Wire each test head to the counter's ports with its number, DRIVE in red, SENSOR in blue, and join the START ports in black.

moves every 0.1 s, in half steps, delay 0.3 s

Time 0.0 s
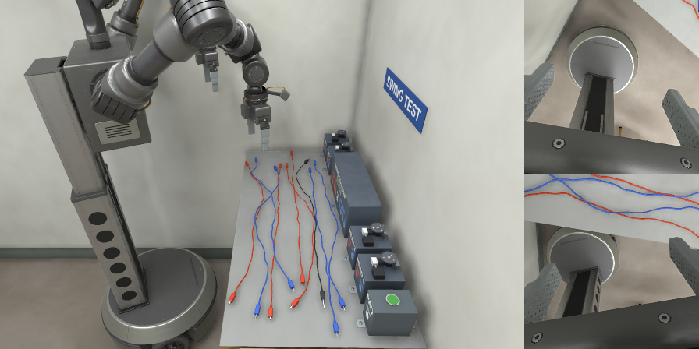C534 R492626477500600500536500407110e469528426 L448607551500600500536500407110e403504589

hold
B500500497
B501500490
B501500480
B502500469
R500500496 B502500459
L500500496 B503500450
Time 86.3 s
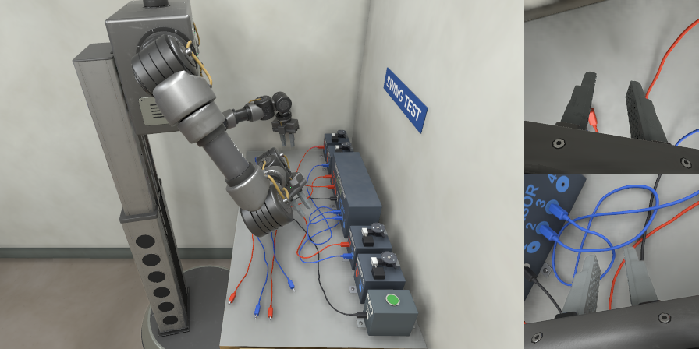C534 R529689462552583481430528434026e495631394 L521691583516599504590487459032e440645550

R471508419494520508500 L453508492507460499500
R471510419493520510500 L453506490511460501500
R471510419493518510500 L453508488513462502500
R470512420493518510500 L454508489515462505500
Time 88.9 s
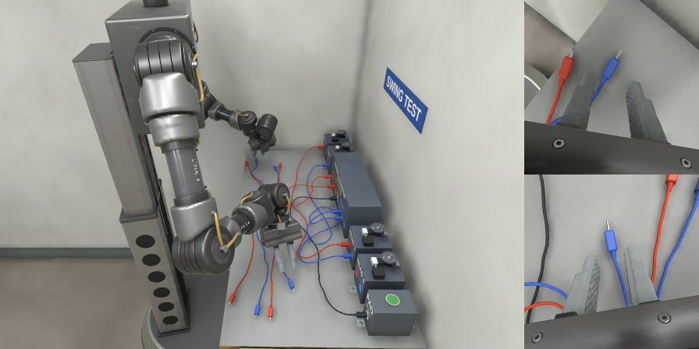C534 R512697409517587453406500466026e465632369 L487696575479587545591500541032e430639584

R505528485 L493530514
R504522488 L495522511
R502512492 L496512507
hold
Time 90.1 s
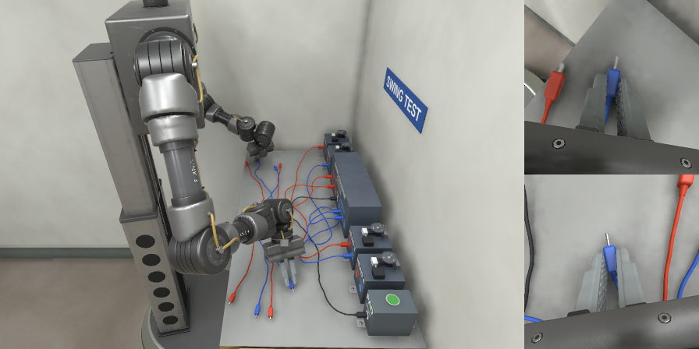C534 R513705404516587453405500468011e463632370 L485705579479587545591500542011e427639584

hold
R503488499500496500500 L506476501500502500500
R507476499500490500500 L518452495501504498500
R512462499500486500500 L541436480501510498500
R514458498500482500500 L562442460502516496500e549500491
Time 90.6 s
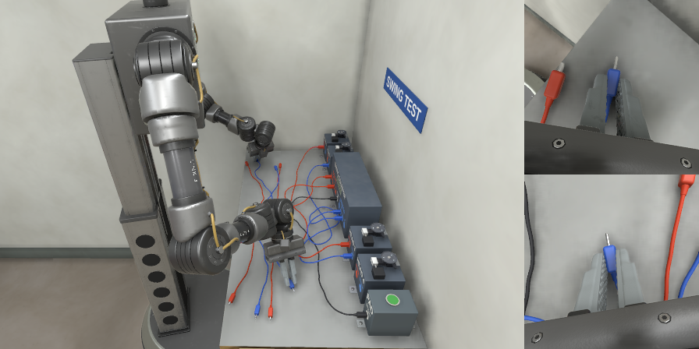C534 R514705404516587453405500467011e463632370 L485704579479587545591500541011e427639584

R519456498500480500500 L579458439502522496500
R521462497500478500500 L586476426503524495500
R522468495500476500500 L582488416501528494500
R525474495500476500500 L576492410501534494500
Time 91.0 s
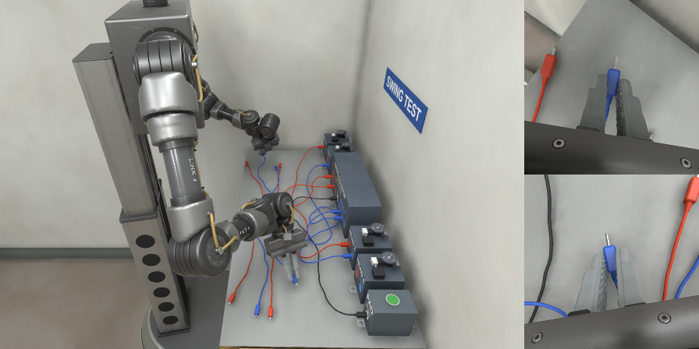C534 R516697404522587455410500457011e463630366 L496694573486587548595498533011e436638583

R525480495500478500500 L565492405499538493500
R524484496500478500500 L558492406500538491500
R523488494500478500500 L548494408498538490500
R522490495500476500500 L541496409498540490500
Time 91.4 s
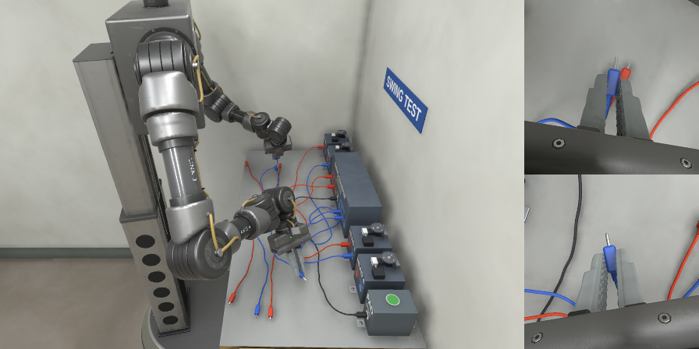C534 R521692403528587459417500444011e464627363 L511692557500586551599494512011e450638576

R521492495500476500500 L536496409497540492500
R521492495501476498500 L534496410497540492500
R517494493500478500500 L530494412497538492500
R517494493500478500500 L527494413497540492500
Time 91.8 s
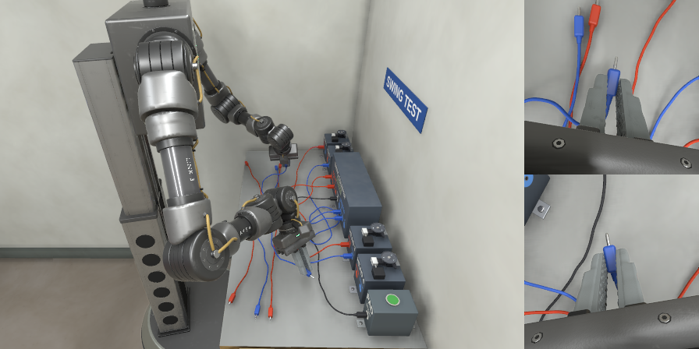C534 R525690402534587464427500432011e463626360 L520691539518586548598487486011e459637571

R514496494500478500500 L525496414497540492500
R514494494501476498500 L525498414495540493500
R513496493500476500500 L524498416495538493500
R513496493500478500500 L523498418495538493500
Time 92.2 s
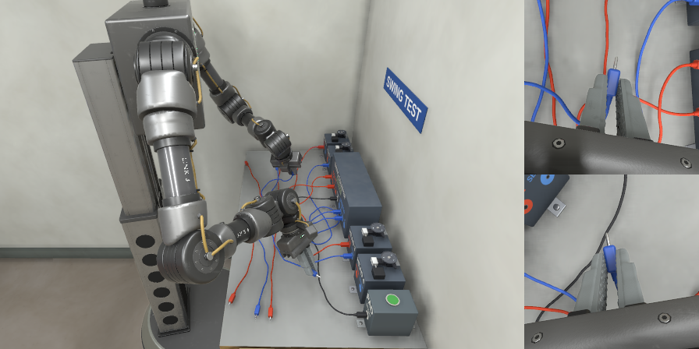C534 R529689401539587469438500422011e460624358 L525690522534585540590482461011e466635566

R511500492500478500500 L522498419495540493500
R513498493500476500500 L521500421494540495500
R513498493500476500500 L519502422494540495500
R512500495500478500500e488494492 L519502422494540495500
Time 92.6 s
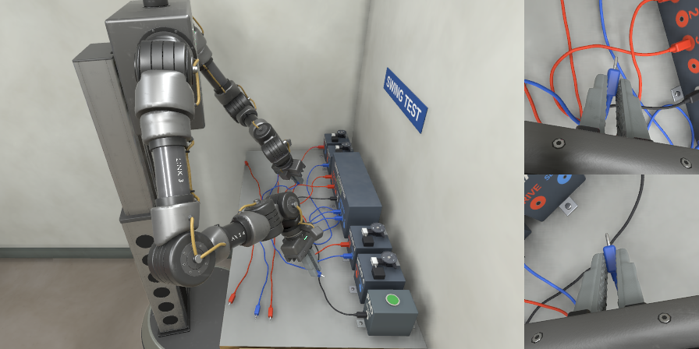C534 R531688400544587476451500413011e456624357 L530689506547584527577476440011e472632561

R511500492500478500500e499486484 L516502423491540496500
R512502490500478500500e501486485 L516502428491540496500e532480485
R511504492500478500500 L513502428491540496500e532478485
R511506492500476500500 L514502431493540496500e533478483
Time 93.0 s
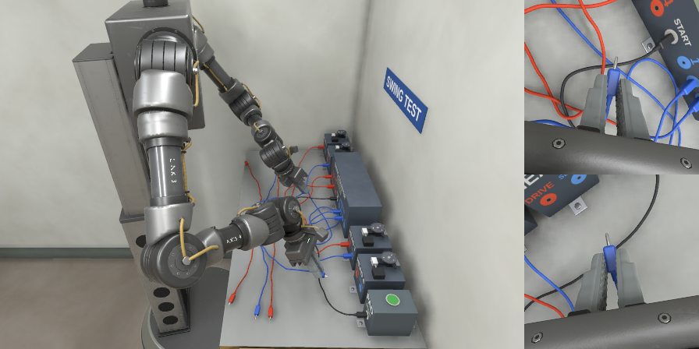C534 R533688398547587482465500406011e454623355 L534690492555583510557471423011e478629557

R512506490500476500500 L512504430492540498500
R512508488500476500500 L511506429492540498500
R514512489500478500500 L512506430492540498500
R519518489500478500500 L512508430490540497500e524480474
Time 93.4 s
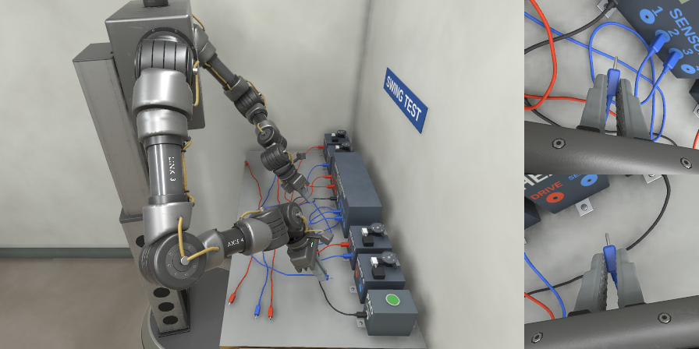C534 R536689397549587490480500402011e454620352 L537691478557581491535466413011e484625554

R525524490500482500500 L517508430489540499500e525478468
R531528491500486500500 L521514435491538500500e523480462
R533526496 L532522449493528501500e517484457
R528524498 L538530468496518500500
